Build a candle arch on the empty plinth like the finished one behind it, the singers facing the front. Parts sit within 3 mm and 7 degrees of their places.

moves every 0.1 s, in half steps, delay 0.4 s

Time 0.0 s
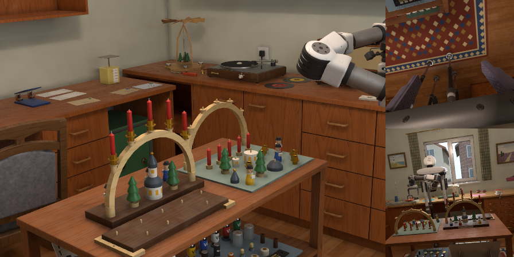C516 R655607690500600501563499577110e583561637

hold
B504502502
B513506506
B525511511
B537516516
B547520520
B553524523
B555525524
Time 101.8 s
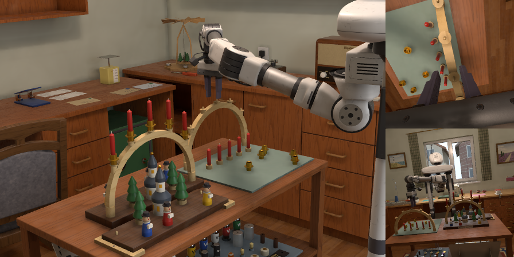C516 R512613744500600500424500565035e529566656

R500518500
R500510500
hold
hold
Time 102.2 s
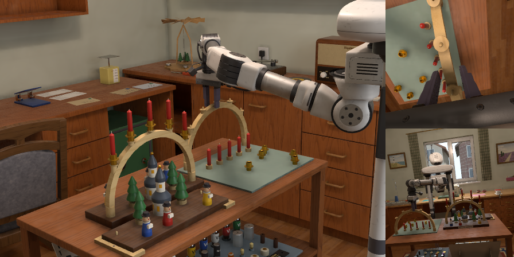C516 R511623743500600501424500566035e527570655

R501500502500500500465
hold
hold
hold
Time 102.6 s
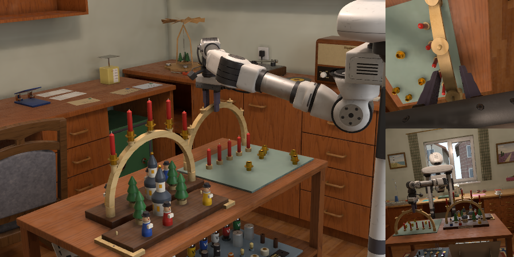C516 R511625743500600501424500566035e526571655

hold
hold
hold
hold
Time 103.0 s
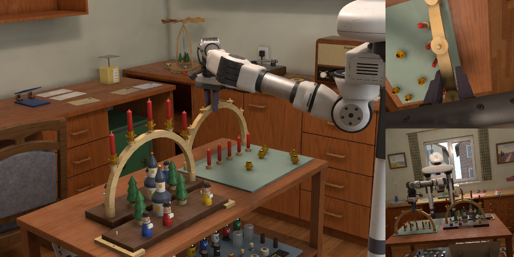C516 R511625744500600501424500566018e527571655

R500490500
R500478500
R502456499
R504436494
R511418480
R522412462
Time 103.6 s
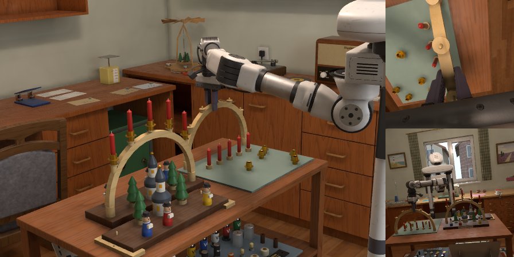C516 R511623744500600501424500566018e527570655

R534418443
R540428427500502500500
R542440418
R543448411
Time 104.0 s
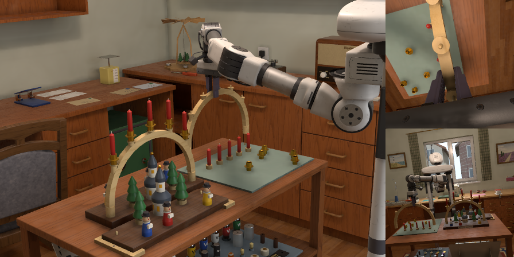C516 R514606739500600501424499565018e528562651

R541456405e491482412
R537460400e488500413
R533466398e493500411
R528470396
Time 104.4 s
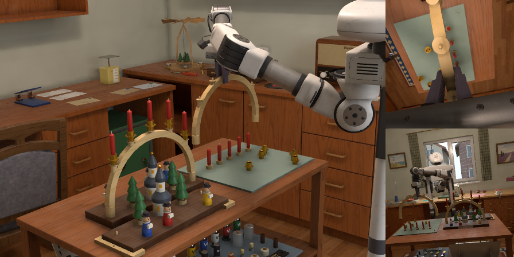C516 R523593722499600501425499566018e527553634

R522472392
R515476391
R506482390
R495484391e525504399
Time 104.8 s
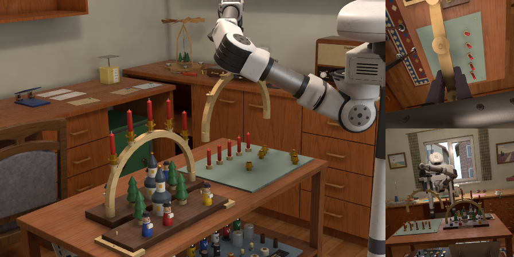C516 R530585700499600501425499566018e526552614

R484488389e531508398
R475492389
R462496394e529528413
R451500399e539518419
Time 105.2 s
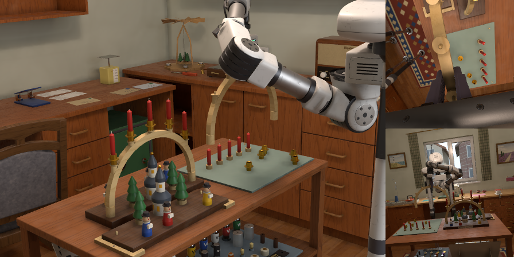C516 R532580677500600501425499566018e529552592

R442506403e552500424
R433508409e549500437
R427512419e542496453
R418516425e528504465
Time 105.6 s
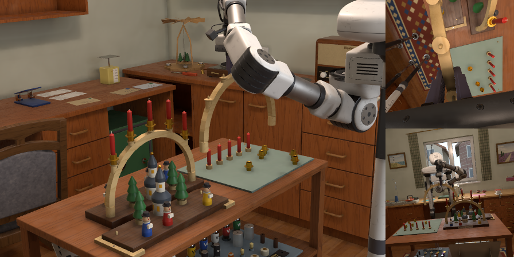C516 R524579654500600501425499566018e537557572

R414520431e513512479
R412524436e512500488
R409528442e505500496
R407532447e488514503
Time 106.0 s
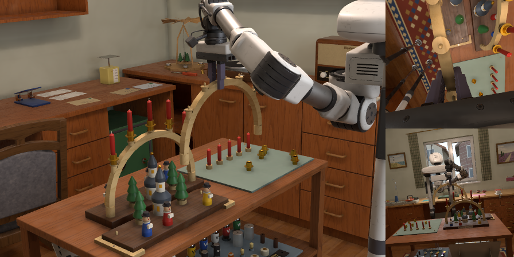C516 R509582635500600501425500566018e546557560

R407542454
R409550457
R415560466
R424570472
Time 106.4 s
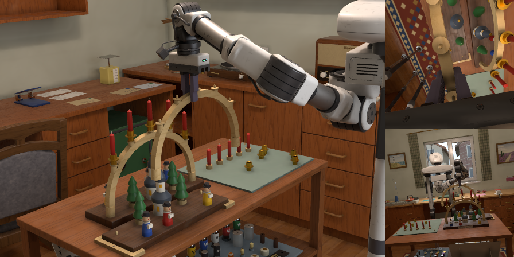C516 R489588621500600501425500566018e546559559

R447576484
R471574493
R488556499
R498536501
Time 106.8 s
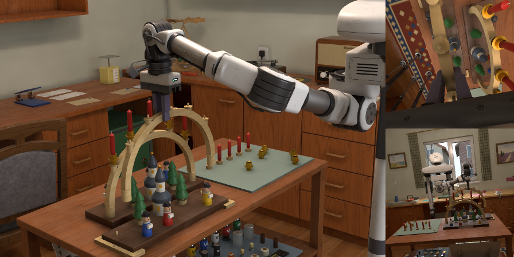C516 R471601613500600500425500566018e540567561

R501516502
hold
hold
R500506500500498500500
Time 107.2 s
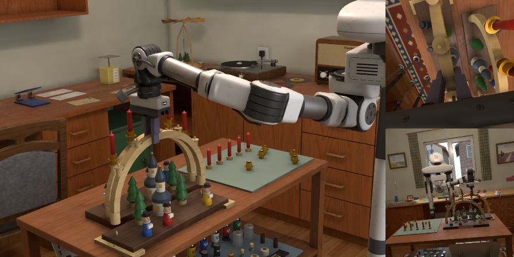C516 R467613612500600500425500566018e539573560

R498512501
R498514501500498500500
R500514500
R500514500
R500512500
